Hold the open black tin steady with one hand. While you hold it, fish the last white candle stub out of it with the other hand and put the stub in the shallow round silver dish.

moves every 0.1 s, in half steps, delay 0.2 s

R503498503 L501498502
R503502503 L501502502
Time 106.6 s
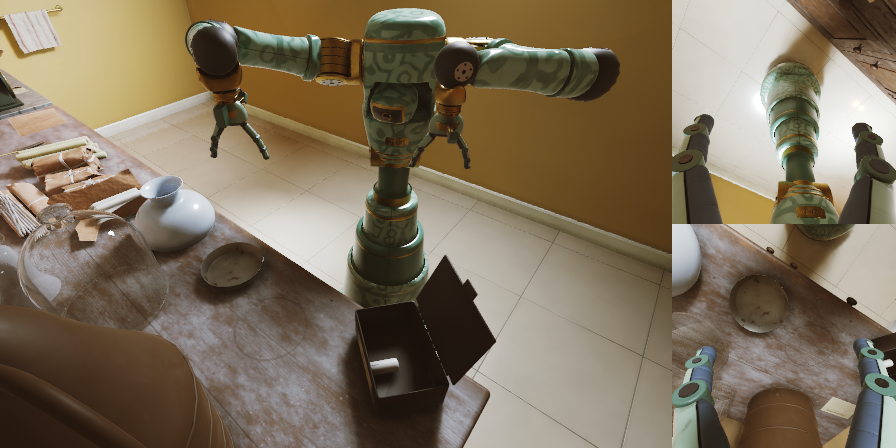C540 R458578391500600500599500488083t500451596i500549597e441544452 L550587393500600500401500513083t500550596i500451597e610553407

R501510502e498528490 L503512503e498522496
R501522502e497552486 L503522503e498542494
R501534502e497562488 L501532502e497552493
R503542501e497566488 L501542502e497556493
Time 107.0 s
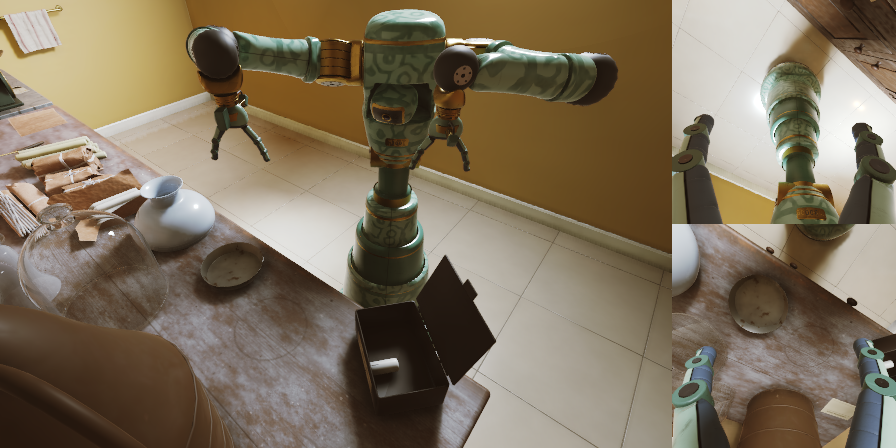C540 R458581391500600500599500487083t500450596i500549597e440550451 L550590393500600500401500512083t500550596i500451597e610558406

R503548503e497566488 L503550501e497560493
R502550504e498564490 L503550501e500560494
R501546502e498562490 L502546504e497556493
R503538501e500554489 L502540504e497550493
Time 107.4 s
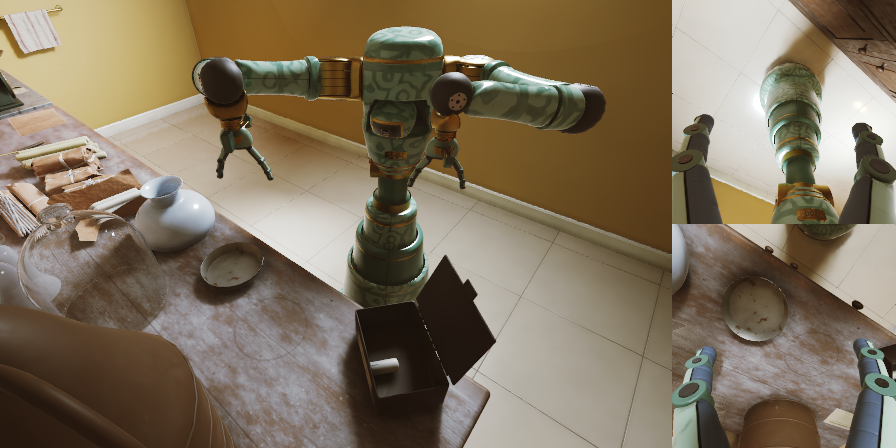C540 R458592391500600500599500487083t500450596i500549597e439565449 L550601392500600500401500513083t500550596i500451597e610571405

R503540503e500554489 L503542501e497550493
R503542503e500556489 L503542501e497552493
R501542502e500556489 L501540502e497554493
R501540502e500554489 L501540502e497552493
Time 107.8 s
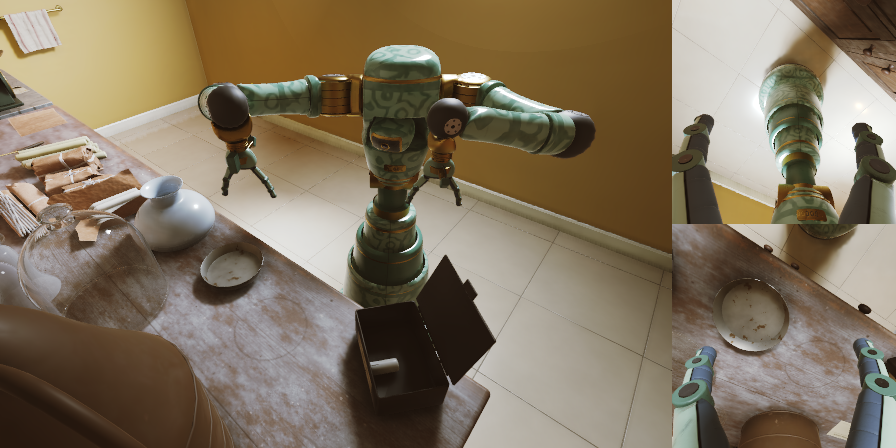C540 R458601391500600500599500488083t500450596i500549597e438577448 L550610392500600500401500512083t500550596i500451597e610582404

R503542503e500554489 L502542504e500550494
R503538503e500552489 L503538503e500548494
R501536502e500552489 L503538501e497550493
R501538502e500552489 L501540502e497550493
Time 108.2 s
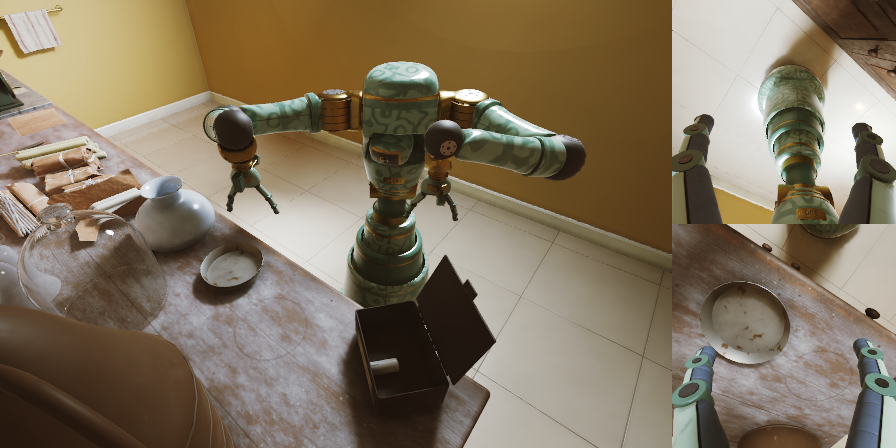C540 R458611391500600500599500488083t500450596i500549597e438589447 L550620393500600500401500512083t500550596i500451597e610593402

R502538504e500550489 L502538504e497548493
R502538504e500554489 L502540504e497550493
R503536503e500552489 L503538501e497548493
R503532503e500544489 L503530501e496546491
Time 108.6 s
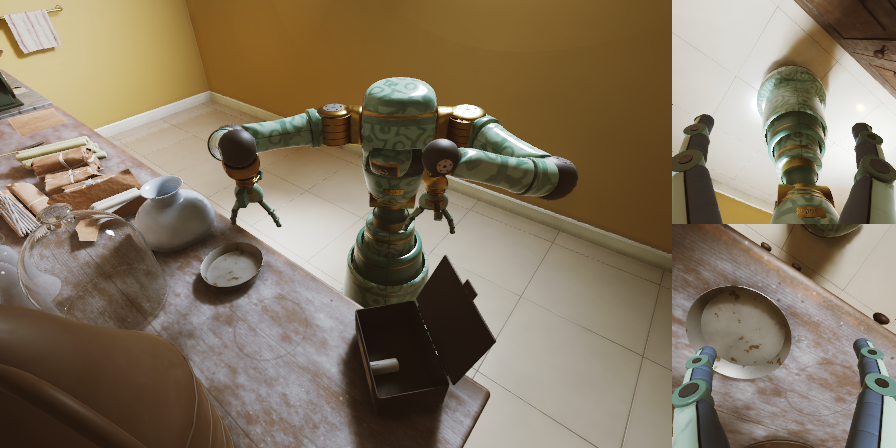C540 R458620391500600500599500488083t500450596i500549597e437601446 L550629393500600500401500512083t500550596i500451597e609604401

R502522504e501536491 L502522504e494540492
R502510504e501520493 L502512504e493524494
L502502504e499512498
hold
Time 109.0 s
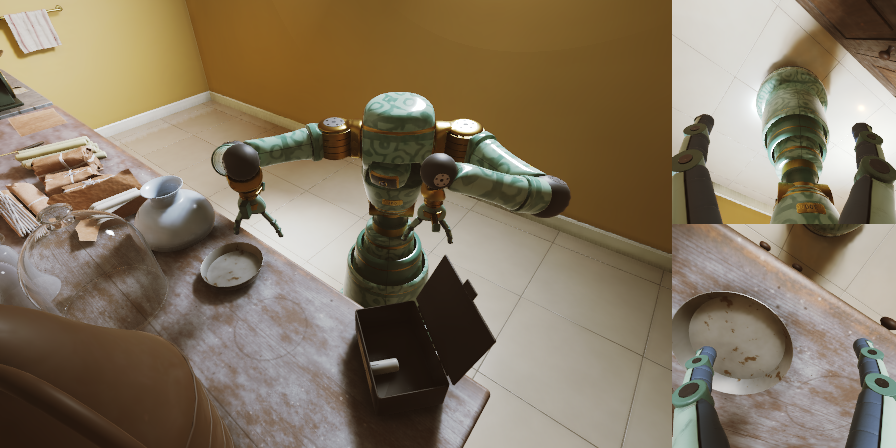C540 R458625391500600500599500488083t500450596i500549597e437609445 L550634393500600500401500513083t500550596i500451597e609612399

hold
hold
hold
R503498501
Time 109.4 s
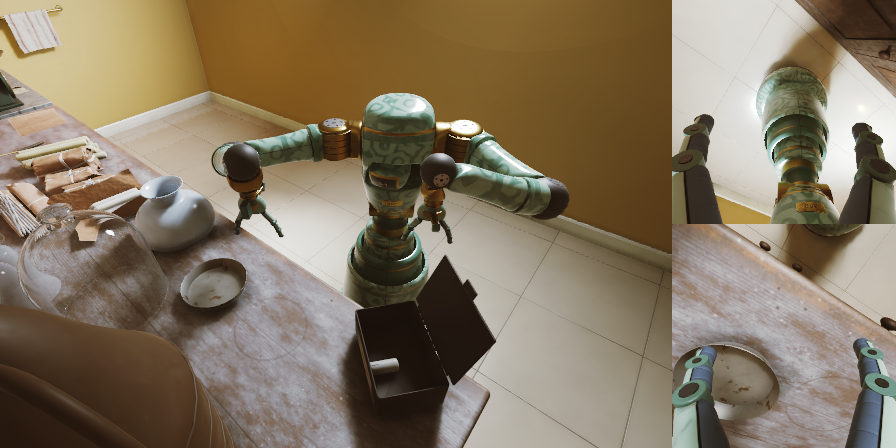C540 R458625391500600500599500488083t500450596i500549597e437609445 L550634393500600500401500513083t500550596i500451597e608612399

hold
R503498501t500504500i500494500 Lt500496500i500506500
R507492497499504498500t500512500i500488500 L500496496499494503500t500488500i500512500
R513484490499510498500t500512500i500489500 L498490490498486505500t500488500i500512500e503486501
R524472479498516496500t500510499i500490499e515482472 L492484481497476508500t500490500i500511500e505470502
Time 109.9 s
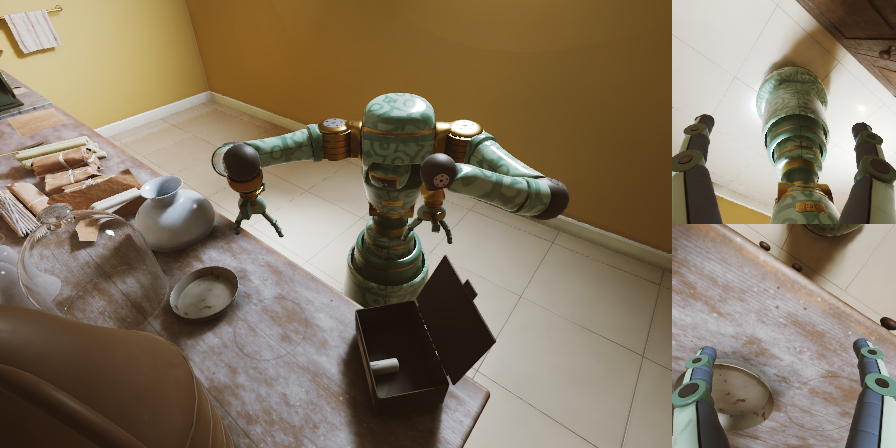C540 R458625391500600500599500487082t500453597i500546597e437608444 L549634393500600500401500512082t500547597i500454597e608612399

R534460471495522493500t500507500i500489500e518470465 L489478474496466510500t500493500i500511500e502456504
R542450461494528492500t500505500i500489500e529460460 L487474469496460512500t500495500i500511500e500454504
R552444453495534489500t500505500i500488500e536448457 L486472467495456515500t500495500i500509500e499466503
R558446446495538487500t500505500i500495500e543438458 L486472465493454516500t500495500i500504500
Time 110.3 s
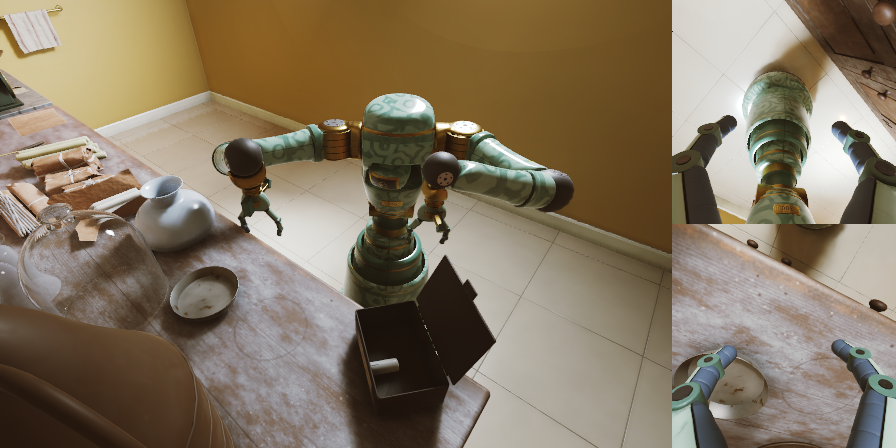C540 R464618385504600498596495473055t500466597i500532597e442602437 L547630387494600497401494491055t500534597i500468597e609604400

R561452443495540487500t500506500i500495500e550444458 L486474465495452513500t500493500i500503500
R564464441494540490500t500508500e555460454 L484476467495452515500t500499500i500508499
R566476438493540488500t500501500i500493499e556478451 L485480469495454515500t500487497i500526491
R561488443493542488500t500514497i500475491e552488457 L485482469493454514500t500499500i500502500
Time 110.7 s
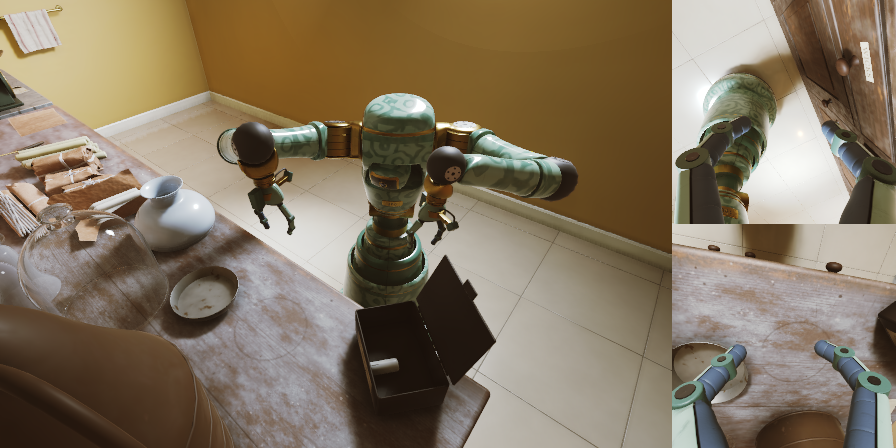C540 R477607373512599492583485447040t500472597i500524597e452591428 L543624379485598489412482457042t500528597i500475597e608600400

R555500449495542487500t500505499i500493498 L485484469493454514500t500499500i500493501
R555508449494542485500t500501500i500506501 L486486471495454515500
R556516447492544486500t500496501 L486488471495454515500
R558528446493544488500 L484490466495454515500
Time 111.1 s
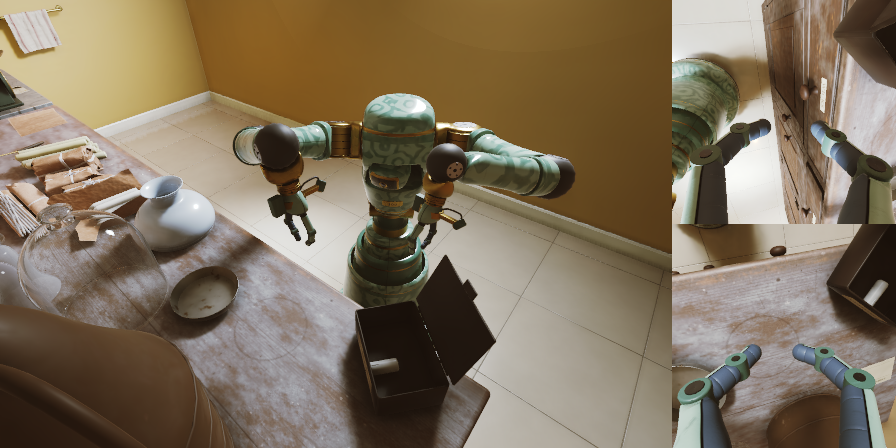C540 R490605359517597483561476424017t500482595i500509593e462589420 L540621372480596479435471430032t500524596i500481596e605599399

R560536445493544488500 L481492460495454513500
R558540446495542487500 L480496456495454513500
R555540449495540487500 L478500457493454516500
R551536455493536488500 L480508461495456513500
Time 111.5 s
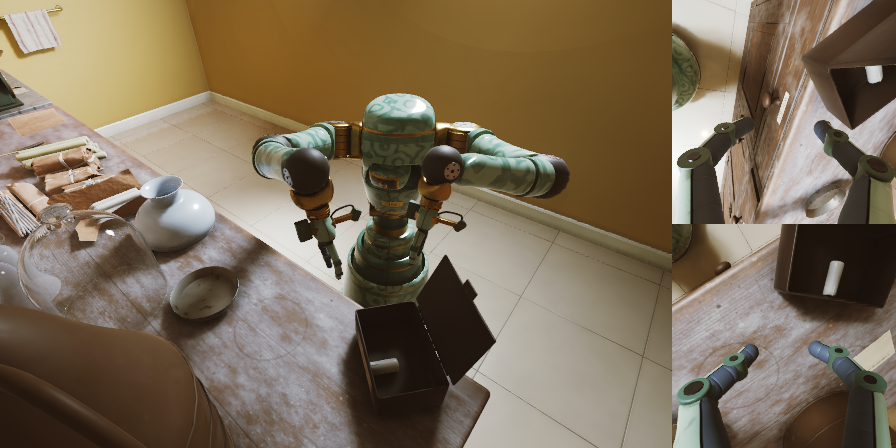C540 R503612346519594471529467410032t500478596i500521597e472592413 L536619363480592468467463413037t500525596i500476597e600598398

R542530461494530490500 L481514465495458513500
R535524468497524493500 L486514471496464510500
R528520478498518494500 L490512480497472508500
R520512485497514497500 L493510488498480505500
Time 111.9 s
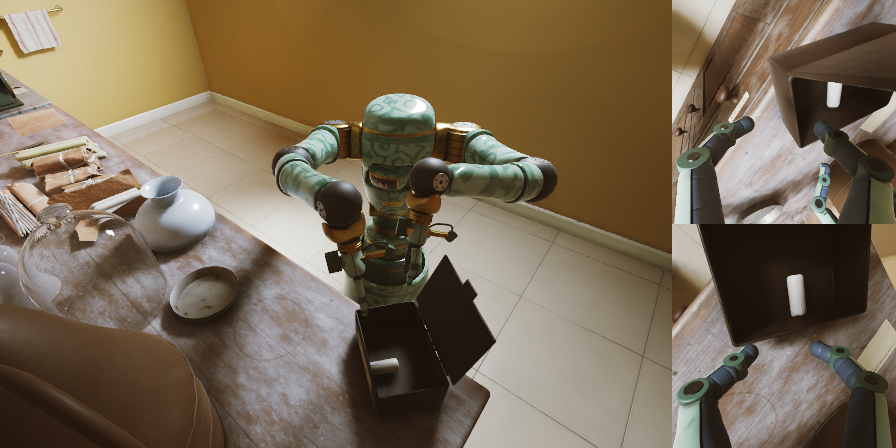C540 R513620336518591463502462408032t500478596i500521597e483596408 L532621353482589458501457410037t500525596i500476597e595599396

R512506493497510497500 L495506493498488505500
R506504500499504498500 L497502499499494503500
hold
L501498502
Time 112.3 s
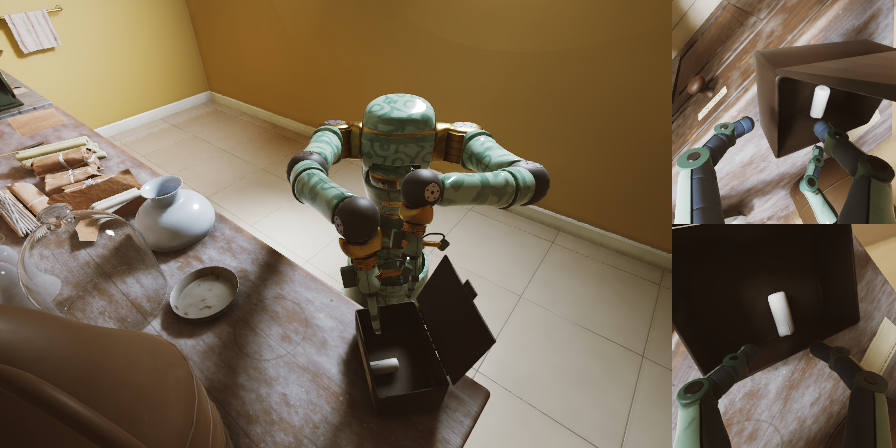C540 R517623332517590460492461408032t500478596i500521597e487597407 L530623350484588454515456411037t500525596i500476597e593600396

hold
R500498504
hold
L500498504
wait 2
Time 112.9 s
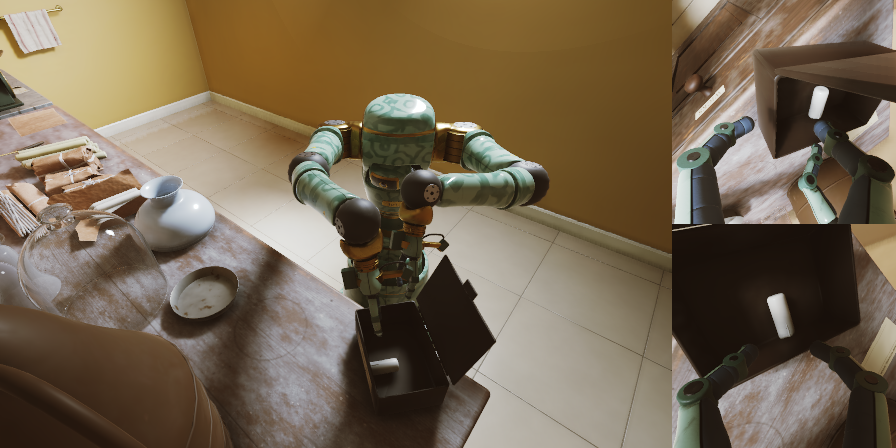C540 R517623332517590460493461408032t500478596i500521597e487597407 L530623350485588454515456411037t500525596i500476597e593600396

L502498504
hold
hold
L500510500t500495500i500505500
L498524496
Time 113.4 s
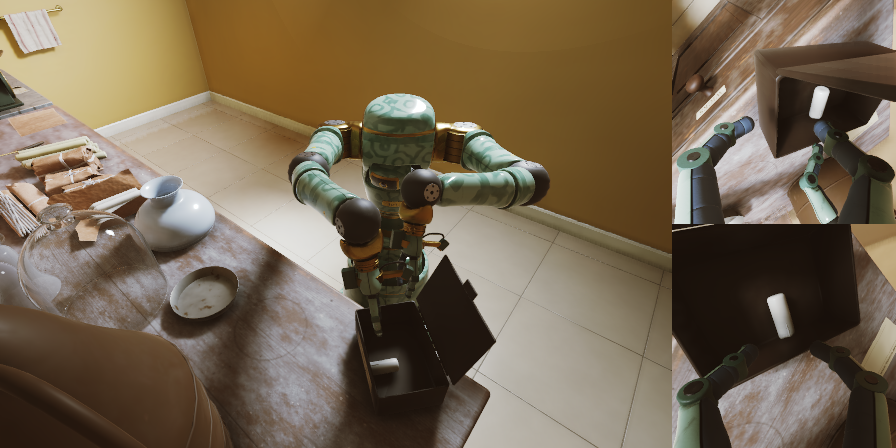C540 R517623332517590460493461408032t500478596i500521597e487597407 L530623351485588454515456411037t500525596i500476597e593600396

L498534494t500495500i500505500
L498538494t500495500i500505500
L498532496t500495500i500505500
L499522498t500495500i500505500
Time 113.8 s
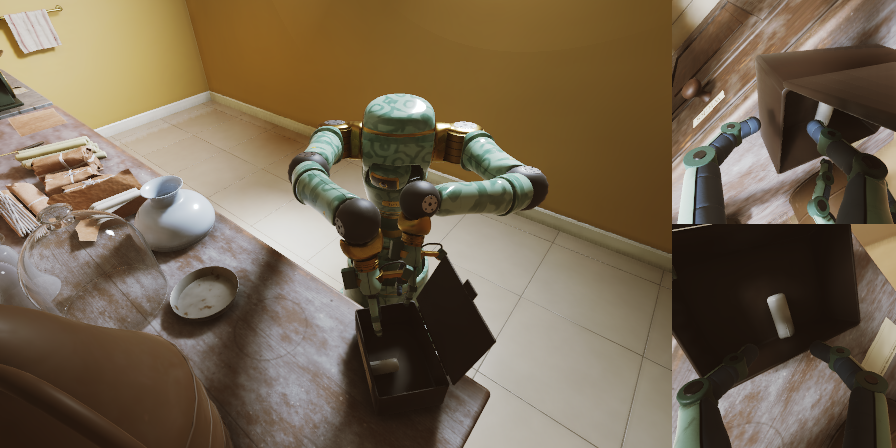C540 R517623332517590460493461408032t500478596i500521597e487597407 L530630349485588454515456411026t500519597i500481597e593604395

Re508512494 L498512501t500495500i500505500
Re510526494 Lt500495500i500505500e496504500
Re516534491 Lt500495500i500505500
Re517532493 Lt500495500i500505500
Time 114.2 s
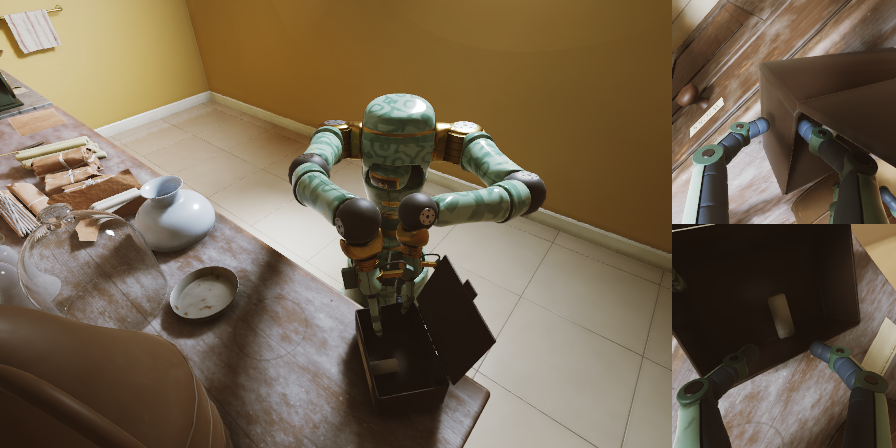C540 R517623332517590460493461408032t500478596i500521597e487600406 L529634348485588454515456411014t500512597i500487597e593605395

Re517528495 Lt500495500i500505500
Re520526496 Lt500495500i500505500
Re526524494 Lt500495500i500505500
Re528522495 Lt500498500i500505500
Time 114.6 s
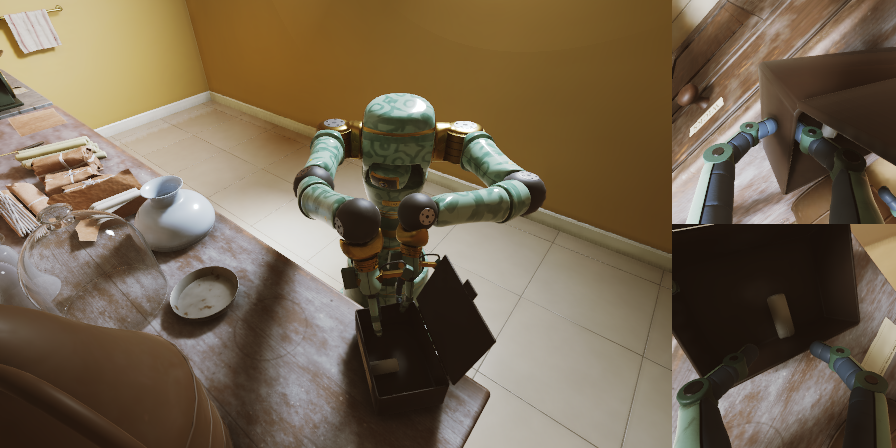C540 R517623332517590460493461408032t500478596i500521597e490606405 L529634348485588454515456411003t500507597i500492597e593605395

R500498504e527518498 Lt500496498i500506497
Re532516498 Lt500492495i500512493
Re532514500 Lt500491495
Re532510500 Lt500491495i500512494
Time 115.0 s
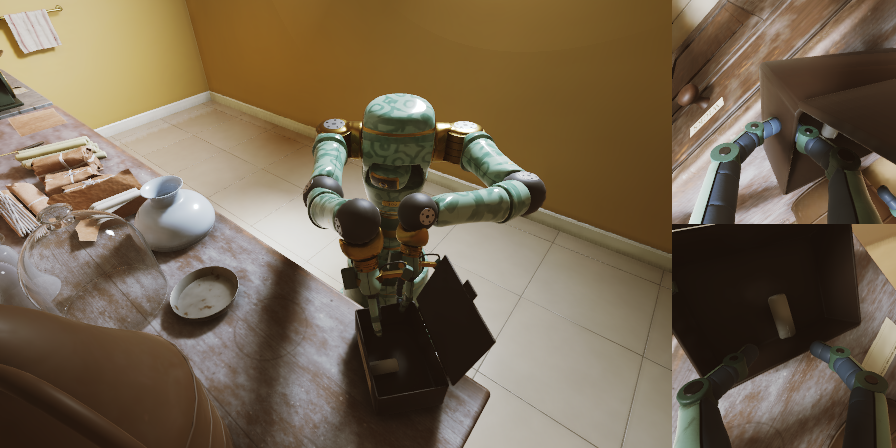C540 R517623332517590460493461408032t500478596i500521597e495611404 L529634348485588454515457411001t500506597i500494597e593605395

Re532506500 Lt500491496
Re530502500
Re531500502
R499500503e528496504
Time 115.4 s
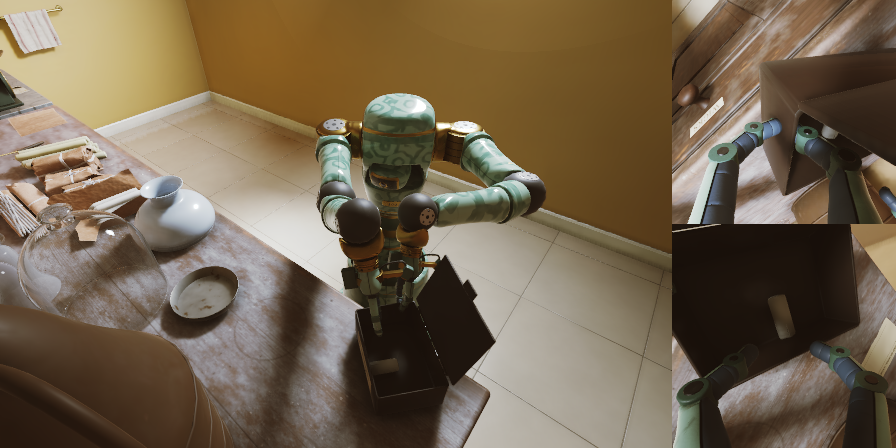C540 R517623332517590460493461408032t500478596i500521597e502614404 L529634348485588455515457411000t500505596i500494596e593605395

R502512499e518496501
R502524495 L501498502
R504536488
R505546485
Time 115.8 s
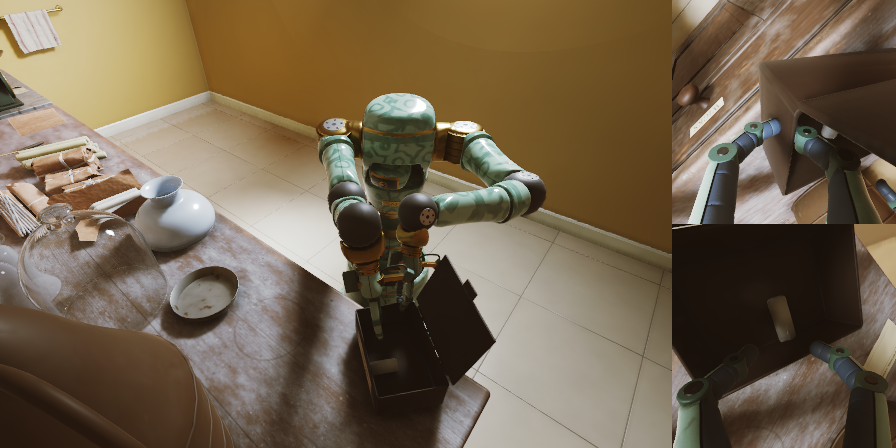C540 R518626331517590460493461408032t500478596i500521597e506615405 L530634348485588455515457411000t500505596i500494597e593605395

R505546487501500502500
R504540488
R503530492498498501500
R503522497
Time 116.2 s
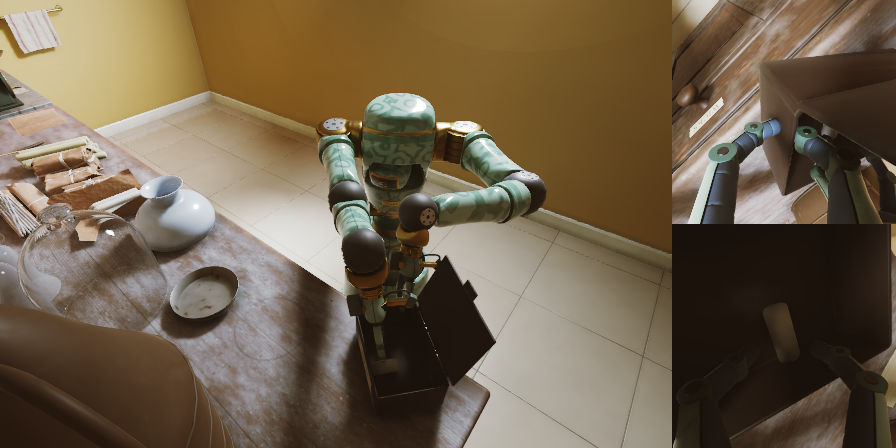C540 R519636326516590461493461408032t500478596i500521597e506612405 L530634348485588455515457411000t500505596i500494597e593605395

R501518502
R500514506
R499508507
hold
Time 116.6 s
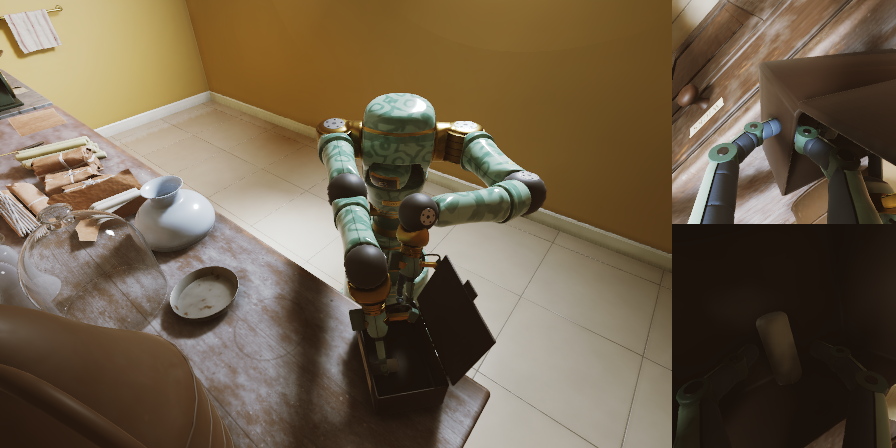C540 R520640324517590460494461408032t500478596i500521597e506609405 L530634348485588455515457411000t500505596i500494597e593605395

hold
hold
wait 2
Re497484499
hold
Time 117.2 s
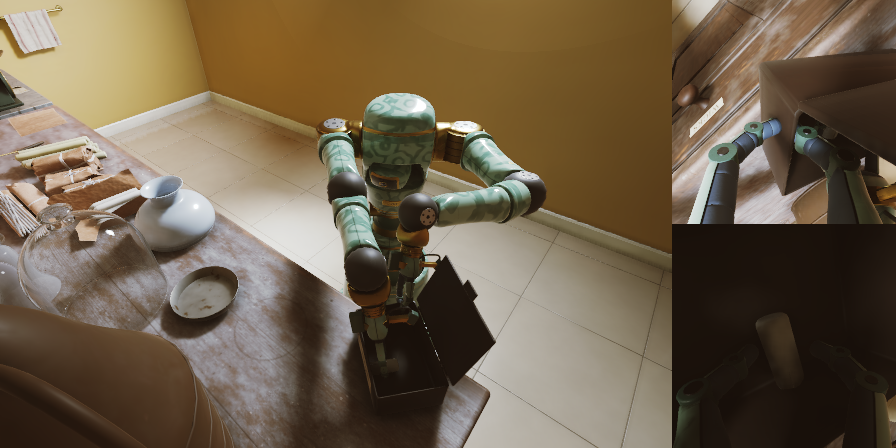C540 R520641324517590460494461408032t500478596i500521597e506608405 L530634348485588455515457411000t500505596i500494597e593605395

hold
hold
Rt500505500i500495500
Re499514498
R498500512
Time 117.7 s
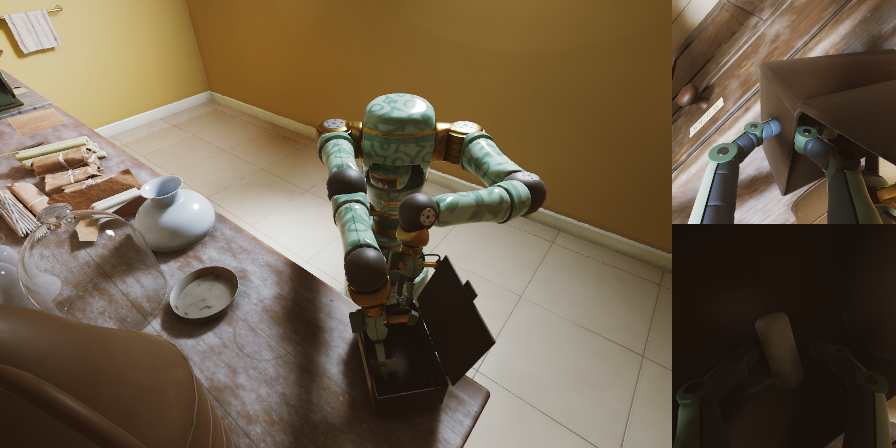C540 R520640324517590460494461408031t500479596i500521597e506606405 L530634348485588455515457411000t500505596i500494597e593605395

R498502512t500505500i500495500
R497502510i500496500
Rt500504500i500496500
R499500509t500501500i500498500
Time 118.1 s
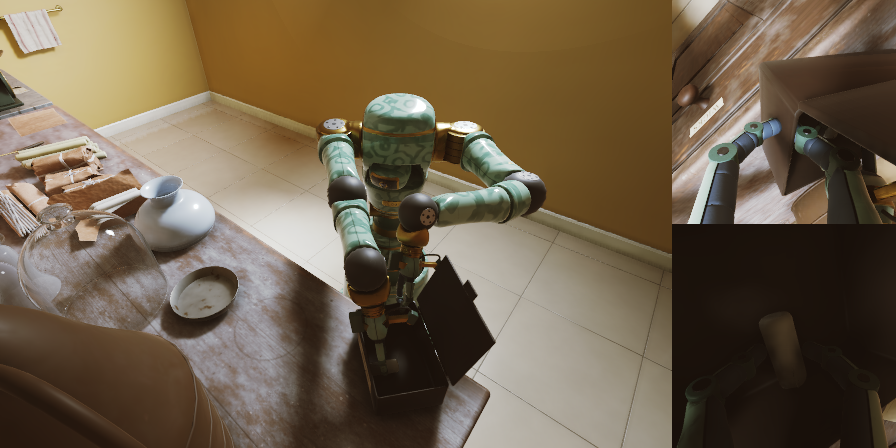C540 R520641324517590460494461408019t500485596i500515597e506611405 L530634348485588455515457411000t500505596i500494597e593605395

R499498509t500505498i500491497
R497486514t500510496i500484493
R495468519t500512495i500481492
R493450525i500483493
